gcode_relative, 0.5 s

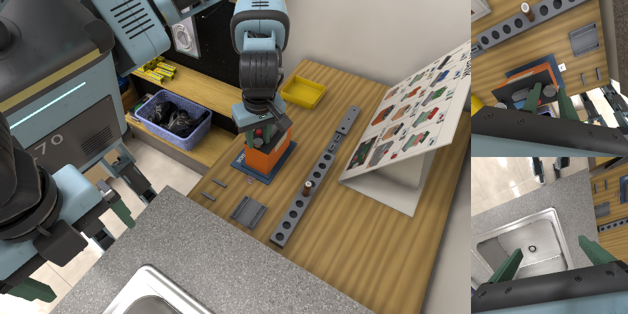R 461 -101 328, 0 0 -100, 0 100 0, 110. L 414 311 129, 0 0 -100, -47 -88 0, 33. Base. Camera 701 -58 692, -42 42 -80, 76 65 -6

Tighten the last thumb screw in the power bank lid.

T2 G91 G1 X-0.4 Y0.3 Z-2.3 A0.0 B0.2 C62.0 S32.9
